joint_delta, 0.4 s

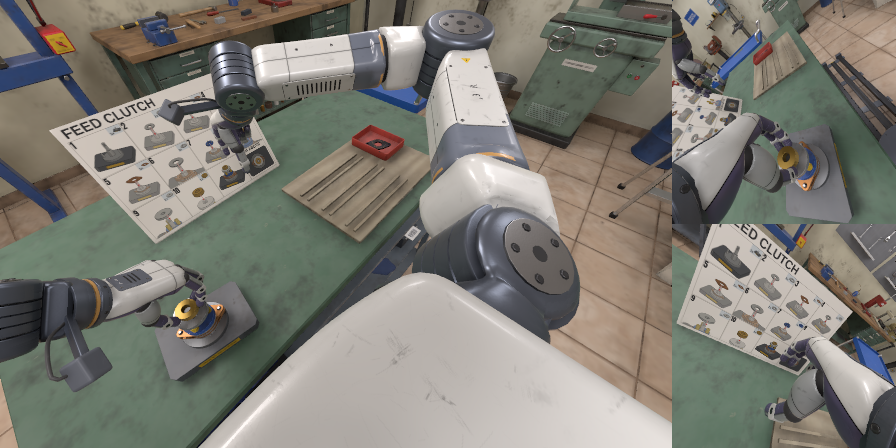R joints 109 58 -105 111 65 -71 69, 577 -268 194, 0 0 -100, 98 -19 0, 69, tips 15 5 124, 24 89 126, 6 89 125, -10 40 66, -22 39 60. L joints 134 11 -146 123 52 3 62, 398 -7 115, 1 0 -100, -18 98 0, 29, tips 15 -23 124, 24 -67 125, 7 -68 125, -10 -43 56, -22 -42 51. Torso joints 703. Base. Camera 98 -57 549, 41 -47 -78, -75 -66 0

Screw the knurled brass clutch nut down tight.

R499500500499500501500501t500499500i500501500m500501500r500500500l501500499 L495496495474257556691485t500485496i499507498m500505498r500500500l501501501 B500500500
